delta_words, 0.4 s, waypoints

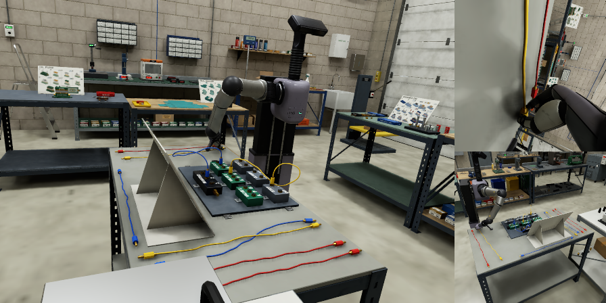R 3 490 1702, 62 67 40, -54 0 84, 3, tips 13 27 104, 13 49 105, 6 37 61, -8 34 54. Base. Camera 503, 2 29 96, 100 -8 0

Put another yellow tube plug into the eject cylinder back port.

R left 51 up 56 near 16 tipnear 2 ccw 9 tipleft 3 close 3t501513495i502487495m500500496r500500497
